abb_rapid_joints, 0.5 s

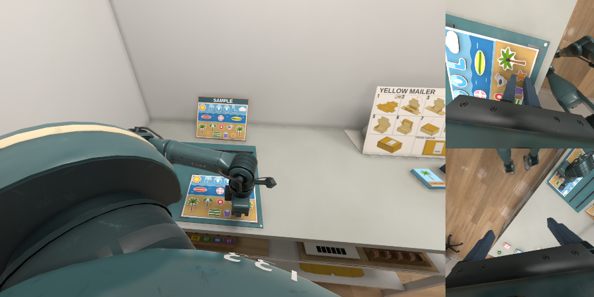R joints 152 15 -122 76 -32 99 -132, 407 -85 505, 0 0 -100, 0 100 0, 110. L joints 36 56 -62 127 -123 91 14, 317 215 28, 0 0 -100, -76 -65 0, 16. Torso joints 466. Base. Head 45 42. Camera 88 59 547, 53 52 -67, 71 -71 0
T_ROB_R: MoveAbsJ [151.9,15.5,-122.0,76.3,-32.0,98.8,-132.3], vmax, fine, tool0;
T_ROB_R: g_MoveTo 110.0;
T_ROB_L: MoveAbsJ [35.6,56.0,-61.5,127.3,-123.5,91.2,13.6], vmax, fine, tool0;
T_ROB_L: g_MoveTo 15.9;
Set_torso [466.2];
Set_base [0.0,0.0,0.0];
Set_head [45.0,42.1];

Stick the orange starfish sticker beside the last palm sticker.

T_ROB_L: MoveAbsJ [34.9,55.5,-62.2,126.0,-124.7,90.1,13.2], vmax, fine, tool0;
T_ROB_L: g_MoveTo 13.0;
